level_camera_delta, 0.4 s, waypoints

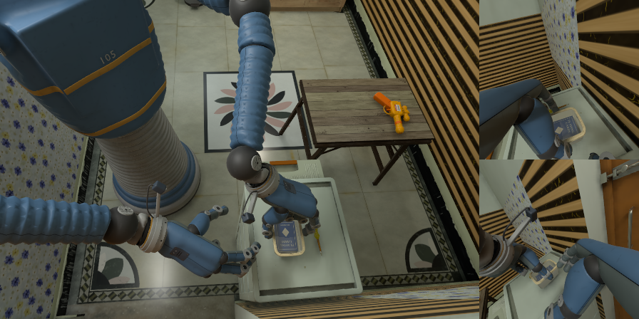R 29 760 168, 61 64 47, 60 0 -80, 112, tips 27 6 198, 41 144 200, 11 144 200, -18 64 106. L 191 802 176, 3 95 -31, -100 1 -7, 59, tips 26 -16 198, 27 -130 199, 11 -72 102, -19 -68 90. Camera 1835, 5 89 46, 100 -5 0

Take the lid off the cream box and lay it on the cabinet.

R510511509500500500501t500500500i500500500m500500500r500500500 L488481522500533501485t502466496i503533495m500500500r500500500
